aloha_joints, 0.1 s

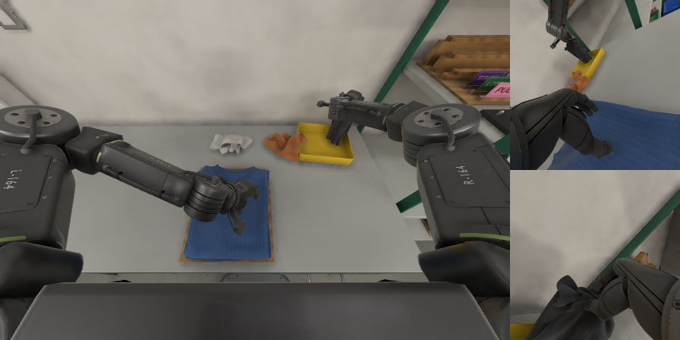R joints 89 28 -124 50 27 -54 110, 761 -391 341, 43 -38 -82, 61 -55 57, 3, tips 11 24 104, 18 39 104, 3 40 106, -11 39 102, -23 39 92. L joints 91 35 -116 142 31 -66 84, 340 22 294, 0 0 -100, -77 64 0, 55, tips 13 -6 105, 18 -73 106, 3 -73 105, -11 -74 102, -23 -75 92. Torso joints 748. Base. Head 0 54. Camera 127 -1 770, 58 0 -82, 0 -100 0
[1.581, 0.608, -2.020, 2.474, 0.547, -1.146, 1.460, 0.68, 0.013, -0.006, 0.105, 0.018, -0.073, 0.106, 0.003, -0.073, 0.105, -0.011, -0.074, 0.102, -0.023, -0.075, 0.092, 1.561, 0.488, -2.170, 0.878, 0.480, -0.950, 1.920, 0.04, 0.011, 0.024, 0.104, 0.018, 0.039, 0.104, 0.003, 0.040, 0.106, -0.011, 0.039, 0.102, -0.023, 0.039, 0.092, 0.748, 0.000, 0.000, 0.000, -0.002, 0.951]

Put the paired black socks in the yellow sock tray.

[1.581, 0.608, -2.020, 2.475, 0.547, -1.146, 1.460, 0.68, 0.013, -0.005, 0.105, 0.018, -0.073, 0.106, 0.003, -0.073, 0.105, -0.011, -0.074, 0.102, -0.023, -0.075, 0.092, 1.497, 0.447, -2.153, 0.822, 0.493, -0.969, 1.941, 0.00, 0.017, 0.056, 0.089, 0.015, 0.022, 0.095, 0.005, 0.029, 0.100, -0.011, 0.038, 0.102, -0.023, 0.039, 0.092, 0.748, 0.000, 0.000, 0.000, -0.001, 0.951]
